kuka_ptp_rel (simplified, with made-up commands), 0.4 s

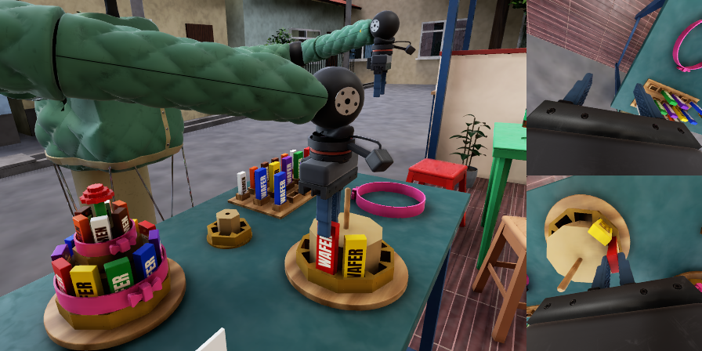R joints 98 37 -106 91 -84 79 55, 860 -173 125, 0 -1 -100, -4 -100 1, 15. L joints 97 73 -87 103 -86 99 -143, 716 540 268, 0 0 -100, 12 -99 0, 74. Torso joints 630. Base. Camera 1057 -616 391, -56 76 -34, 81 58 -4

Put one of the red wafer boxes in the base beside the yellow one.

R: PTP_REL {A1 -0.58, A2 -0.07, A3 -0.15, A4 -0.14, A5 -0.43, A6 -0.49, A7 0.01}
R: GRIP(10.4)
